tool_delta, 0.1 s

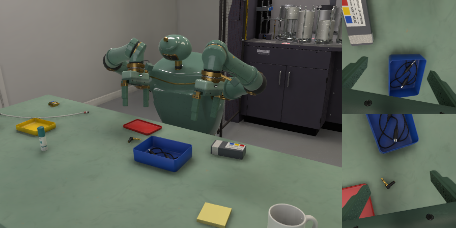R -146 397 1162, -1 93 -37, -56 -32 -77, 110. L 104 395 1013, -17 97 -14, -62 -22 -75, 110. Camera 1387, -1 36 93, 100 3 0

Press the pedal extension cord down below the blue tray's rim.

R497500495501498498500 L503496497501500499500
